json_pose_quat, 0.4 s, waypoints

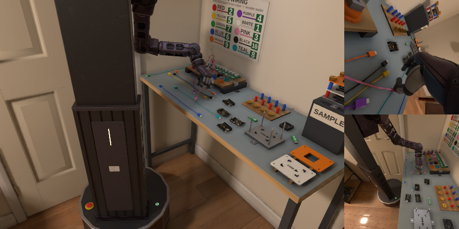R 135 -436 856, -30 17 -94, -67 -74 8, 11, tips 15 23 90, 14 56 92, 5 36 62, -8 34 55, -18 33 50. Base. Camera -1053 -221 1446, 85 -4 -53, -4 -100 1
{"arm": {"position": [0.135, -0.436, 0.856], "rotation": [0.026, -0.915, 0.362, 0.175], "gripper": 0.011, "thumb": [0.015, 0.023, 0.090], "index": [0.014, 0.056, 0.092], "middle": [0.005, 0.036, 0.062], "ring": [-0.008, 0.034, 0.055], "little": [-0.018, 0.033, 0.050]}, "base": [0.000, 0.000, 0.000]}

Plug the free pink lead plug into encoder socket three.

{"arm": {"position": [0.109, -0.395, 0.831], "rotation": [0.083, -0.895, 0.392, 0.198], "middle": [0.005, 0.037, 0.062]}}
